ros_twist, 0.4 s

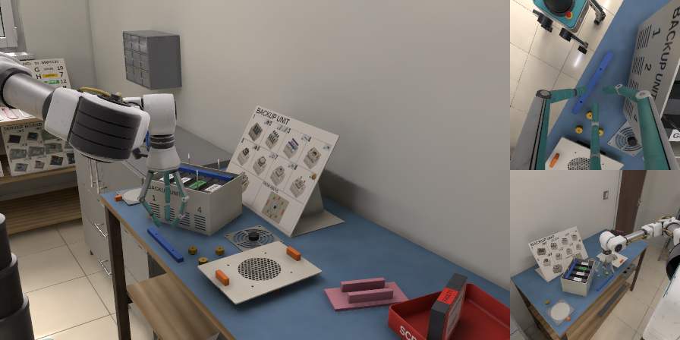R 410 -253 889, 0 0 -100, 100 3 0, 31, tips 0 -22 199, 19 11 199, -19 11 199. Base. Camera -37 -1368 1463, 51 79 -35, 84 -54 1

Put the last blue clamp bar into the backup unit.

twist: {linear: {x: -0.009, y: -0.007, z: -0.024}, angular: {x: 0.00, y: 0.01, z: -0.02}}
gripper: {position: 0.031}
thumb: {thumb_x: 0.000, thumb_y: 0.000, thumb_z: 0.000}
index: {index_x: 0.000, index_y: 0.000, index_z: 0.000}
middle: {middle_x: 0.000, middle_y: 0.000, middle_z: 0.000}
cmd_vel: {linear: {x: 0.000, y: 0.000}, angular: {z: 0.000}}
